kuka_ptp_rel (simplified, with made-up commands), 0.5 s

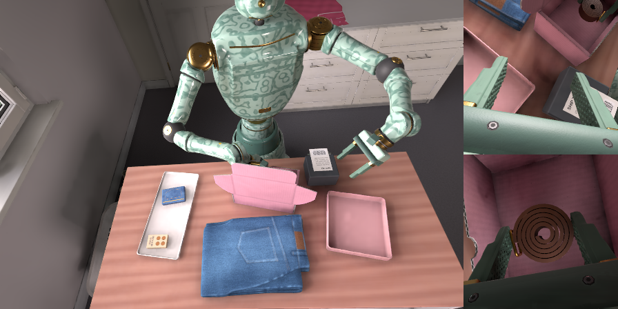R joints 49 38 -58 105 -139 73 -32, 492 -87 71, 24 52 -82, 90 -43 -1, 64. L joints 85 41 -73 74 -91 85 -83, 593 167 236, 6 -67 -74, -100 -9 1, 71. Torso joints 315. Base. Camera 1026 -255 1038, -59 5 -81, 20 97 -9

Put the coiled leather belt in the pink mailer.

R: PTP_REL {A1 -3.50, A2 -1.73, A3 -0.86, A4 -5.22, A5 0.02, A6 -5.58, A7 -2.08}
R: GRIP(54.2)
